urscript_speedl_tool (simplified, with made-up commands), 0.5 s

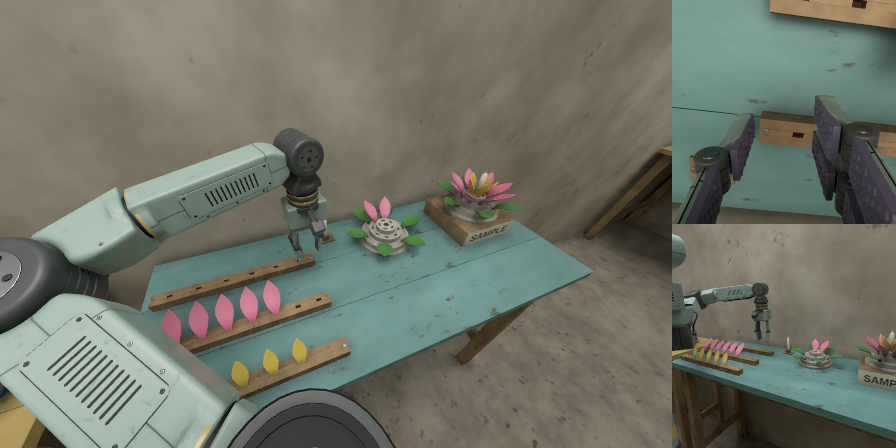R -69 407 383, -1 100 2, -89 0 -46, 41. Base. Camera 1348, 0 65 76, 100 0 0

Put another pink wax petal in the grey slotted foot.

speedl(in_tool([0.078, 0.193, 0.006, 0.01, 0.01, 0.18]), a=5)
rq_move(169)
set_base([0.000, 0.000, 0.000])
